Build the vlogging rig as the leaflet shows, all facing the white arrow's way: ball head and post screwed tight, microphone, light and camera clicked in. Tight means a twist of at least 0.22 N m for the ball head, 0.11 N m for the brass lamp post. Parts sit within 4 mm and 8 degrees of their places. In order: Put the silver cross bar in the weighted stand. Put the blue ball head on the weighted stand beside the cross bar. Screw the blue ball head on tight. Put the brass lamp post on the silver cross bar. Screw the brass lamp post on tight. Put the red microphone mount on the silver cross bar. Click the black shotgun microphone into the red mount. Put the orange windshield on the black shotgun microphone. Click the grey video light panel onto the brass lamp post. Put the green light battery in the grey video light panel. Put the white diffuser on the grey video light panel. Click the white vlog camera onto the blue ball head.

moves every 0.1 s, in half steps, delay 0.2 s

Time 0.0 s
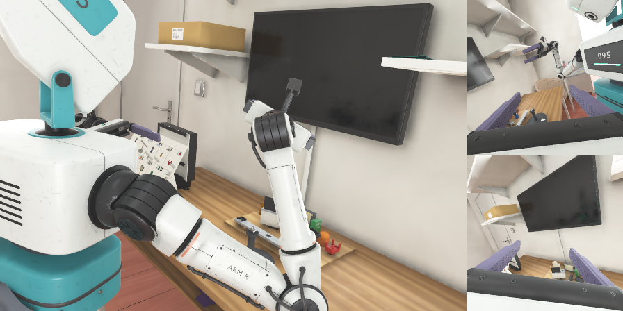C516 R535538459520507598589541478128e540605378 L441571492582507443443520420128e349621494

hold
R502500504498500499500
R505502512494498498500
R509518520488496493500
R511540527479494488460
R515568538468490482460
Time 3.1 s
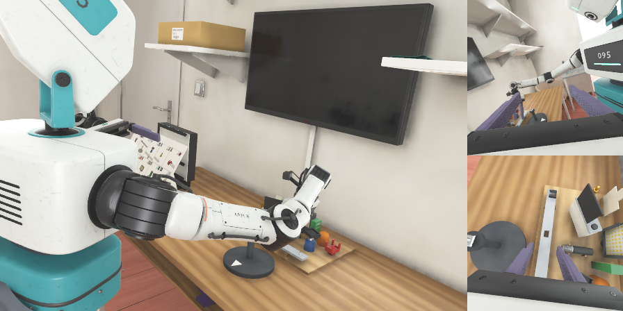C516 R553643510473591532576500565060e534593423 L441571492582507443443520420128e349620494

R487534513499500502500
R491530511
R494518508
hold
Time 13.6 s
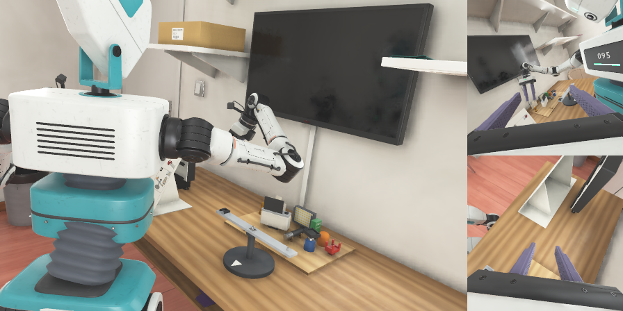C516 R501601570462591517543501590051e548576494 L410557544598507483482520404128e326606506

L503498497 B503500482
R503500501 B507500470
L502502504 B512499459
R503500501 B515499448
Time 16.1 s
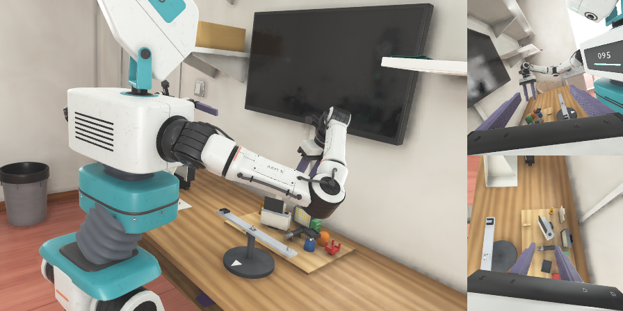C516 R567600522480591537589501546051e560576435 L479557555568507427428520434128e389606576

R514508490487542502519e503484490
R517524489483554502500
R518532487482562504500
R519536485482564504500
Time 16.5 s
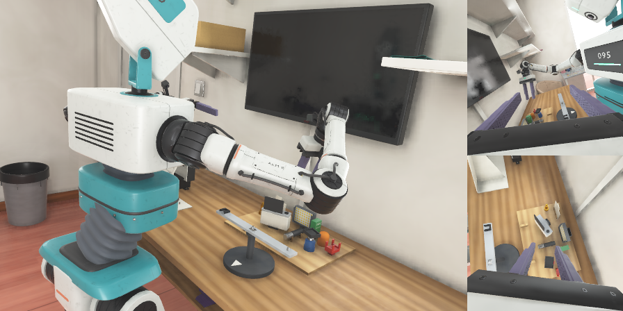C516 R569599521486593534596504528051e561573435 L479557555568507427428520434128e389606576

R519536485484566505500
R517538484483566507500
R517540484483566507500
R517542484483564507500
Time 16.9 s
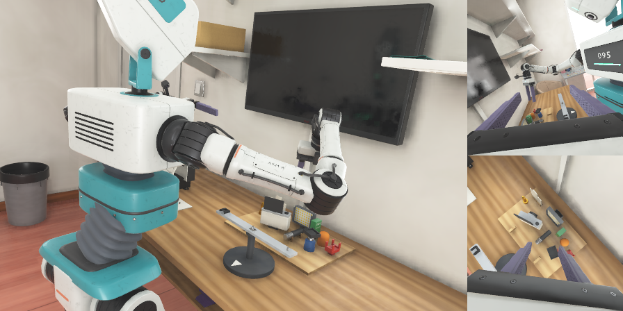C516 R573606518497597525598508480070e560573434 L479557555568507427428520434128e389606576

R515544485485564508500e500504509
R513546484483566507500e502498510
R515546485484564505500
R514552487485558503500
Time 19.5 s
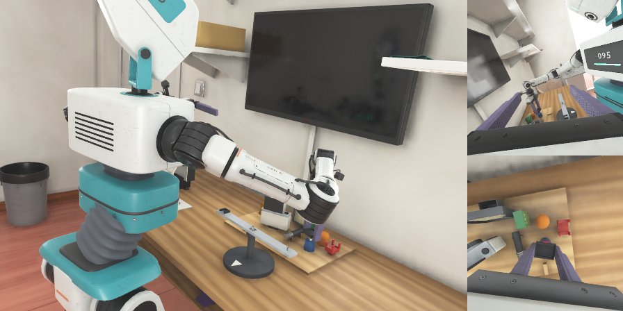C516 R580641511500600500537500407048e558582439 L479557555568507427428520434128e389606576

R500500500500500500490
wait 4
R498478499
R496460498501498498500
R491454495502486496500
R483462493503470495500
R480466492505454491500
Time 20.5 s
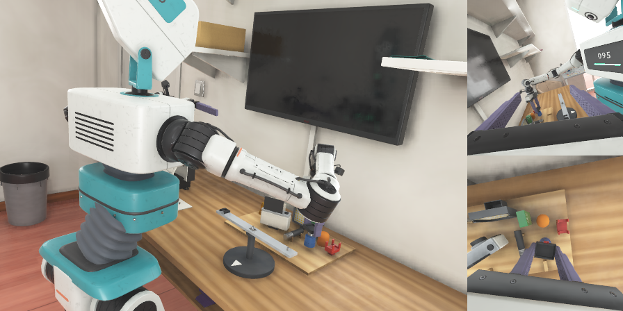C516 R580636510501600500539500408048e559580439 L479557555568507427428520434128e389606576

R476470490506444489500
R474474489504440488500
R474476489503438486500
R474476489501436485500
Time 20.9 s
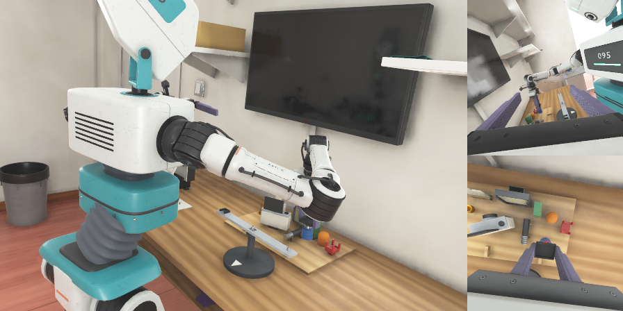C516 R575629508507600505569499428048e559577433 L479557555568507427428520434128e389606576

R474478489500436487500
R472478488498438487500
R472478488497438485500
R472478488495436484500
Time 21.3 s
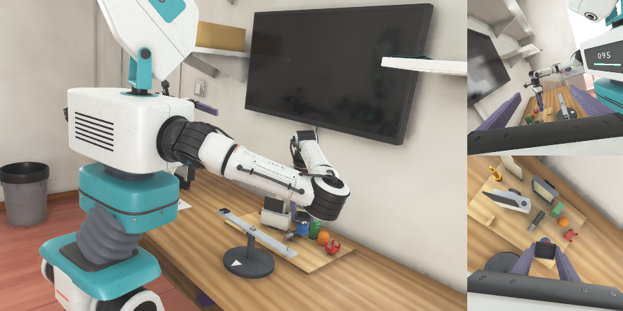C516 R569624506515598511594490468048e559573425 L479557555568507427428520434128e389606576

R472480485492436485500
R472480485491438486500
R471480487489438487500
R471480487489438487500
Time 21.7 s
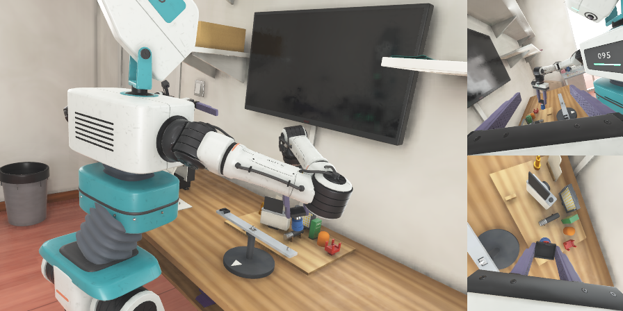C516 R563619503520597516596477516048e558569420 L479557555568507427428520434128e389606576

R471482487489438487500
R471482487486438488500
R470482484485438490500
R469482486484438492500
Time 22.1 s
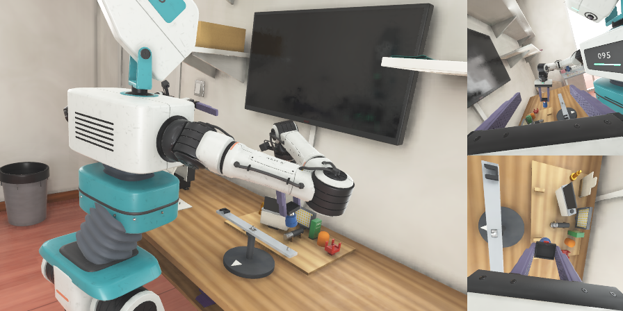C516 R557615500522596517575472559048e557566417 L479557555568507427428520434128e389606576

R468482483484438492500
R467484485483438493500
R468484483482438495500
R469484486483436498500
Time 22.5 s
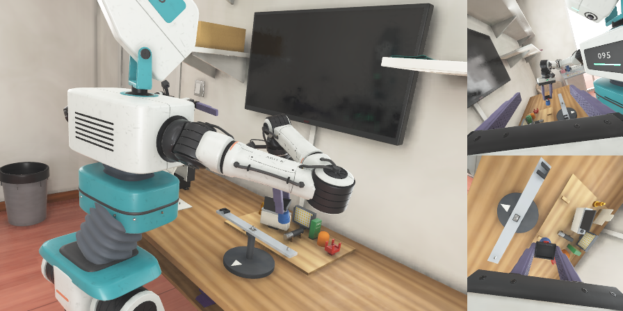C516 R550611497521596516537477590048e557565416 L479557555568507427428520434128e389606576

R470484484483436498500
R468486483484438501500
R467486485483438502500
R467486485483436502500
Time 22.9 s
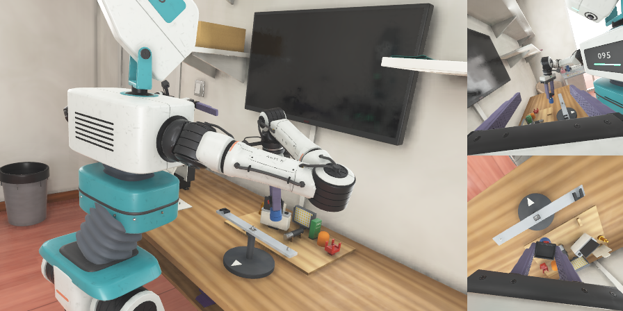C516 R543608493516598513491489599048e558564418 L479557555568507427428520434128e389606576

R468486483485436503500
R468488483486438506500
R470490484487438507500e503488511
R472494485489444508500e503482504
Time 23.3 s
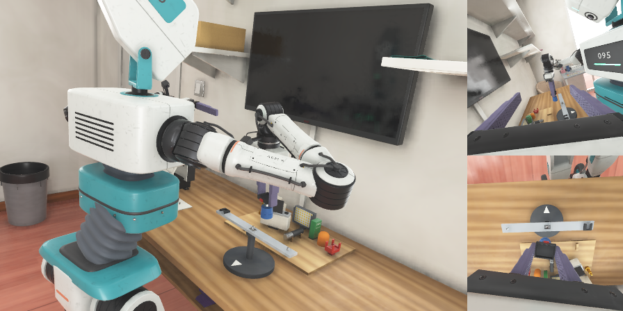C516 R536605490509599507446499584048e559564421 L479557555568507427428520434128e389606576

R473496486491452509500e502490505
R479504489495464506500
R484512492496476503500
R491522495
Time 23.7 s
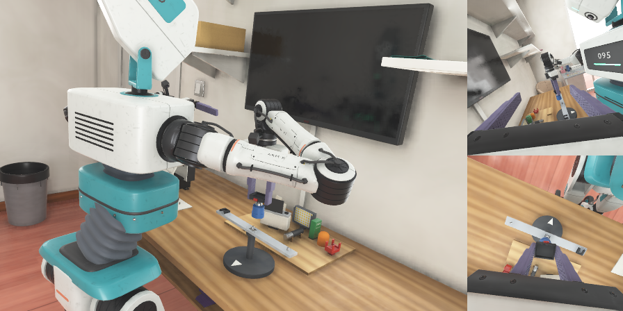C516 R530604487501600501417500556048e560562422 L479557555568507427428520434128e389606576

R496526498499498502500
R500518500
hold
hold
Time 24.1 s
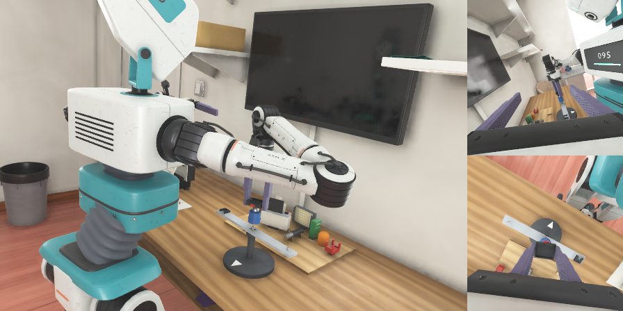C516 R528609486500600500413500550048e559563422 L479557555568507427428520434128e389606576

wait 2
R500500500
R499502502
R497506501
R497506501
R500508500501500498500
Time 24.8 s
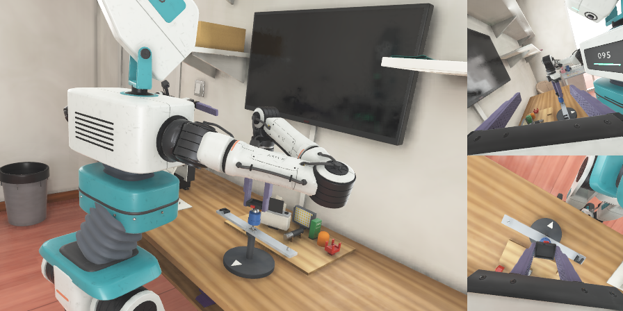C516 R528609486500600500413500550048e559564421 L479557555568507427428520434128e389606576

R500508500
R499510497
R500510500
R500510500
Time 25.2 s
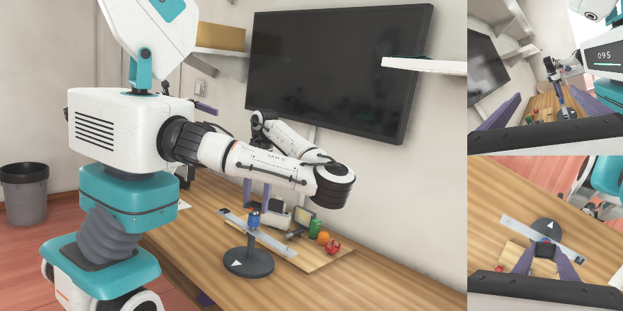C516 R528611486501600500413500550048e559564421 L479557555568507427428520434128e389606576

R500510500
R500506500
hold
hold
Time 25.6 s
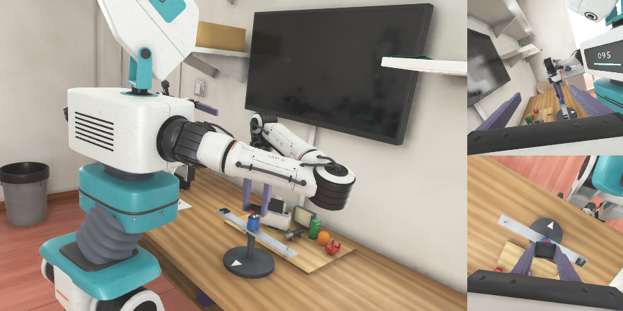C516 R528613486501600500413501550048e559565420 L479557555568507427428520434128e389606576

hold
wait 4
R499500502500534500500
R499502502500570500500
R499502502500596500500
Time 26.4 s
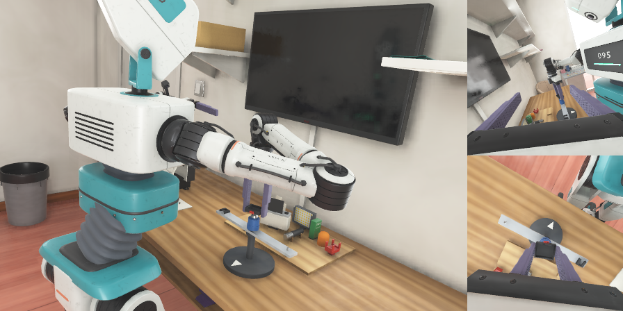C516 R528613486501600500415500553048e559565420 L479557555568507427428520434128e389606576

R499502502500610500500
R499502502500616500500
R499502502500616500500
R499502502500616500500
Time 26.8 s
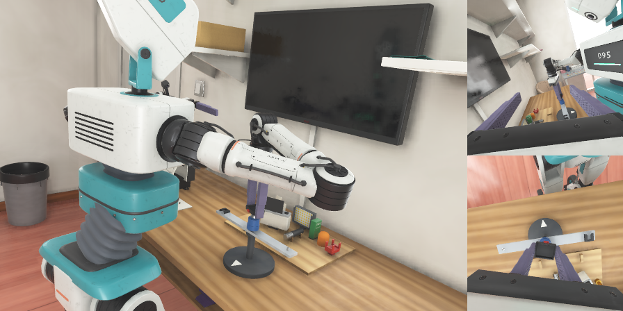C516 R528614486501600500472501596048e559565421 L479557555568507427428520434128e389606576

R501502503500618500500
R501502503500618500500
R501502503500618500500e501494498
R501502503500616500500
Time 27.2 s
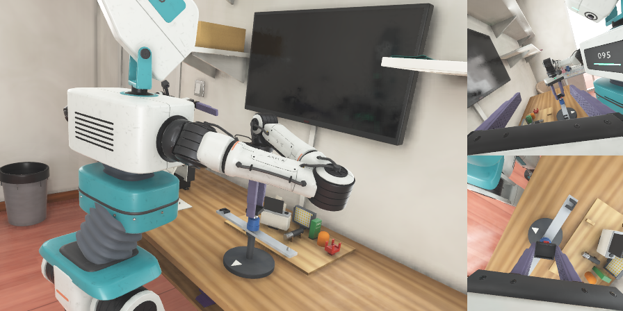C516 R528614486500600499555501583048e559565421 L479557555568507427428520434128e389606576

R501502503500616500500
R501502503500618500500
R501502503500618500500
R501502503500618500500
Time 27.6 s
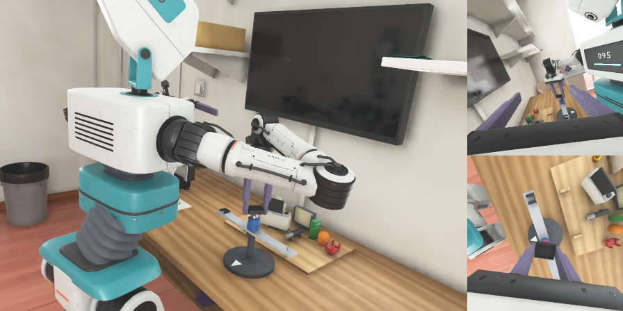C516 R528614486500600499599501512048e559564421 L479557555568507427428520434128e389606576

R501502503500618500500
R501502503500616500500
R501502503500616500500
R502502501500618500500
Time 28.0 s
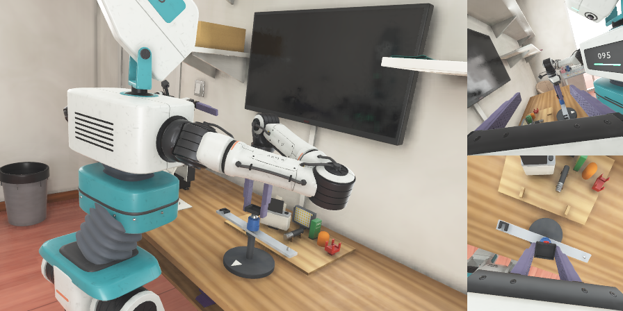C516 R528614486499600500573500431048e559564420 L479557555568507427428520434128e389606576

R502502501500618500500e498492499
R500502500500618500500
R500502500500614500500
R499502502500602500500
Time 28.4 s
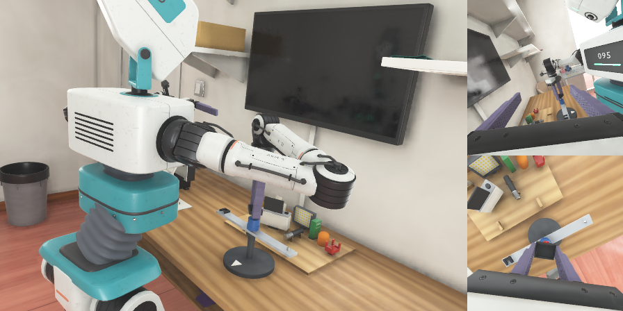C516 R528614486499600500494500400048e559563419 L479557555568507427428520434128e389606576

R499504502500584500524
R499504502500550500500
hold
hold
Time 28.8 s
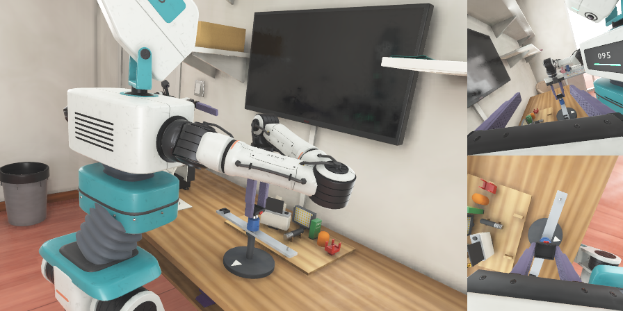C516 R528614486500600501432500427048e559563419 L479557555568507427428520434128e389606577

hold
hold
R501500498500496500500
R501500498500468500500
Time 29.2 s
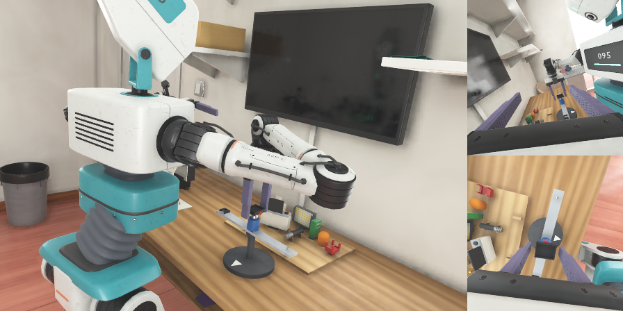C516 R528614486500600501430500429072e559563419 L479557555568507427428520434128e389606577

R502500501500436500500
R502500501500410500500
R500500500500394500500
R500500500500388500500e500496504
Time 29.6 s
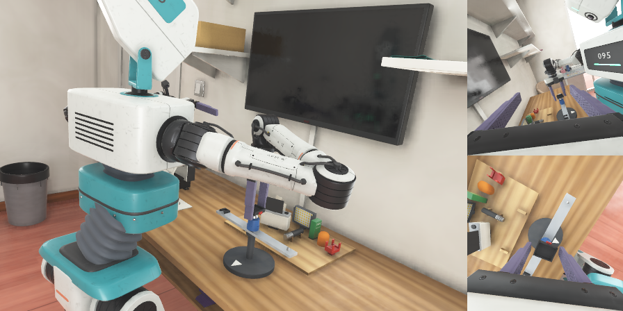C516 R528614486499600501457500410072e559564419 L479557555568507427428520434128e389606577

R499498502500388500500
R499498502500388500500
R500500500500386500500
R500502500500386500500
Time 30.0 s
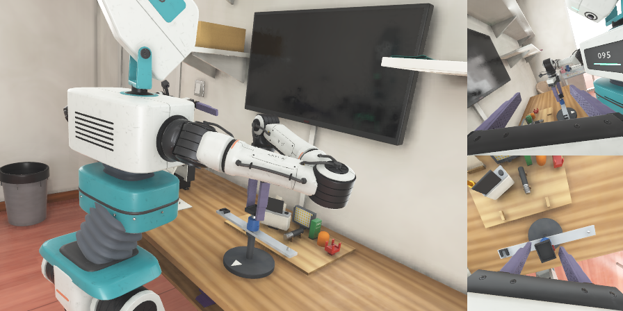C516 R528614486499600500538500407072e559563420 L479557555568507427428520434128e389606576

R500500500500388500500
R500500500500388500500
R500500500500388500500
R500500500500388500500
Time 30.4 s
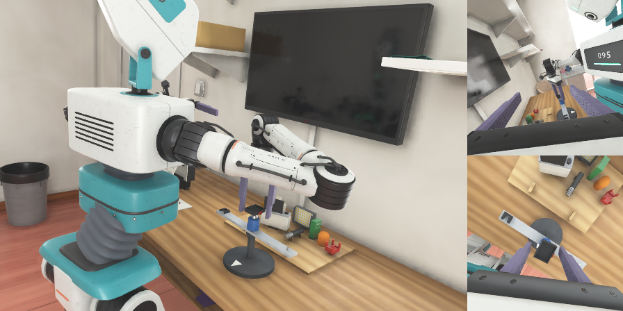C516 R528614486500600499595500468072e559565421 L479557555568507427428520434128e389606576

R498500499499390502500
R498500499499402502500e501496498
R500500500500420500460
R500500500500452500460
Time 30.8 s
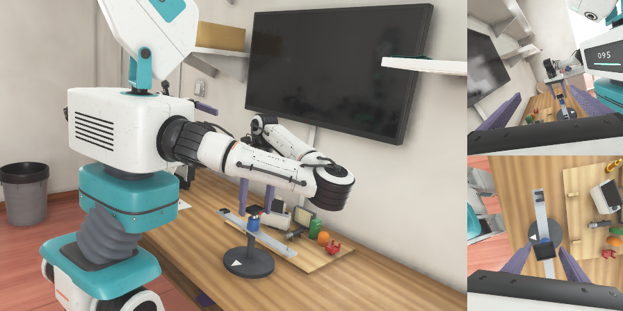C516 R528614486500600498588501548072e559566422 L479557555568507427428520434128e389606576

R500500500500484500460
hold
hold
R500500500500500500460
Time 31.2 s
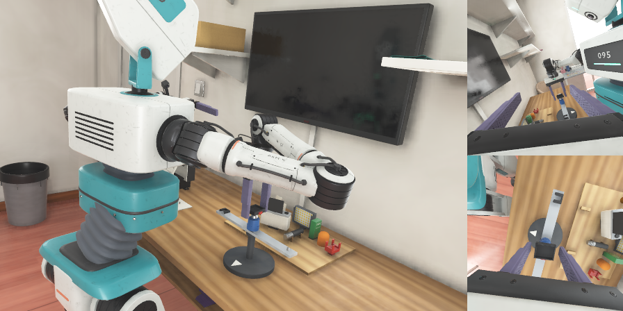C516 R528614486500600499570501571062e559565421 L479557555568507427428520434128e389606576

R501500503500506500490
R501500503500532500490
R502500501500564500490
R502500501500592500500
